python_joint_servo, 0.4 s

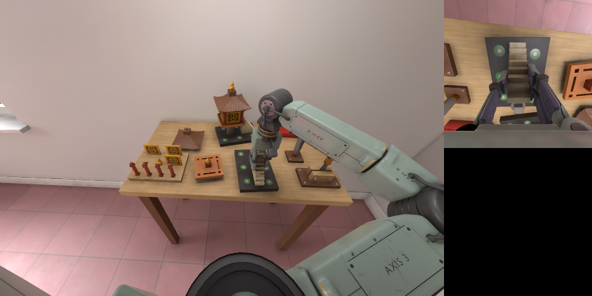R joints 56 98 -78 116 -77 97 -140, 656 23 95, 0 2 -100, -36 93 2, 34. Torso joints 612. Base. Camera 234 27 546, 69 24 -68, 33 -94 0
arm.servo_j([0.979, 1.705, -1.357, 2.016, -1.349, 1.688, -2.448])
arm.gripper.move(0.034)
torso.move(0.612)
base.move(0.000, 0.000, 0.000)

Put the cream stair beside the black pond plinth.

arm.servo_j([0.982, 1.695, -1.372, 2.027, -1.364, 1.677, -2.445])
arm.gripper.move(0.025)
